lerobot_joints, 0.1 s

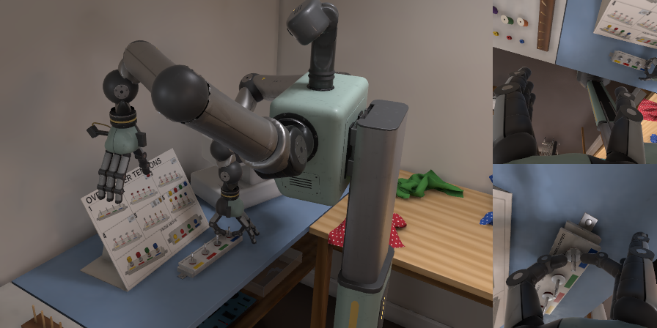R joints 80 27 -117 118 -64 -23 -23, 356 -112 29, 1 1 -100, -94 -34 -1, 18, tips 0 -20 129, 23 90 139, 0 15 131, -23 82 143. L joints 162 53 -141 122 -83 37 -128, 410 340 428, 0 0 -100, 0 -100 0, 126, tips 0 76 145, 23 -74 147, 0 -74 147, -23 -74 147. Torso joints 811. Base. Camera -312 1330 1047, 35 -83 -43, -92 -40 2
{"right_j1.pos": 80.2, "right_j2.pos": 27.4, "right_j3.pos": -117.4, "right_j4.pos": 117.5, "right_j5.pos": -64.5, "right_j6.pos": -22.5, "right_j7.pos": -22.5, "right_grip.pos": 14, "right_thumb_x.pos": 0.0, "right_thumb_y.pos": -20.1, "right_thumb_z.pos": 128.9, "right_index_x.pos": 23.0, "right_index_y.pos": 90.1, "right_index_z.pos": 139.3, "right_middle_x.pos": 0.0, "right_middle_y.pos": 15.2, "right_middle_z.pos": 131.1, "right_ring_x.pos": -23.0, "right_ring_y.pos": 82.1, "right_ring_z.pos": 142.7, "left_j1.pos": 161.8, "left_j2.pos": 53.4, "left_j3.pos": -140.7, "left_j4.pos": 121.6, "left_j5.pos": -83.4, "left_j6.pos": 37.5, "left_j7.pos": -127.8, "left_grip.pos": 100, "left_thumb_x.pos": 0.0, "left_thumb_y.pos": 75.7, "left_thumb_z.pos": 144.9, "left_index_x.pos": 23.0, "left_index_y.pos": -74.0, "left_index_z.pos": 146.6, "left_middle_x.pos": 0.0, "left_middle_y.pos": -74.0, "left_middle_z.pos": 146.6, "left_ring_x.pos": -23.0, "left_ring_y.pos": -74.0, "left_ring_z.pos": 146.6, "t1.pos": 810.8, "forward.pos": 0.0, "left.pos": 0.0, "turn_left.pos": 0.0}

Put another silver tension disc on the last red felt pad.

{"right_j1.pos": 80.2, "right_j2.pos": 27.4, "right_j3.pos": -117.4, "right_j4.pos": 117.5, "right_j5.pos": -64.4, "right_j6.pos": -22.6, "right_j7.pos": -22.5, "right_grip.pos": 2, "right_thumb_x.pos": 0.0, "right_thumb_y.pos": -17.2, "right_thumb_z.pos": 127.8, "right_index_x.pos": 23.0, "right_index_y.pos": 91.7, "right_index_z.pos": 138.9, "right_middle_x.pos": 0.0, "right_middle_y.pos": 11.7, "right_middle_z.pos": 129.1, "right_ring_x.pos": -23.0, "right_ring_y.pos": 81.7, "right_ring_z.pos": 142.8, "left_j1.pos": 161.8, "left_j2.pos": 53.4, "left_j3.pos": -140.7, "left_j4.pos": 121.6, "left_j5.pos": -83.5, "left_j6.pos": 37.5, "left_j7.pos": -127.8, "left_grip.pos": 100, "left_thumb_x.pos": 0.0, "left_thumb_y.pos": 75.7, "left_thumb_z.pos": 144.9, "left_index_x.pos": 23.0, "left_index_y.pos": -74.0, "left_index_z.pos": 146.6, "left_middle_x.pos": 0.0, "left_middle_y.pos": -74.0, "left_middle_z.pos": 146.6, "left_ring_x.pos": -23.0, "left_ring_y.pos": -74.0, "left_ring_z.pos": 146.6, "t1.pos": 810.8, "forward.pos": -0.2, "left.pos": 0.0, "turn_left.pos": 0.0}
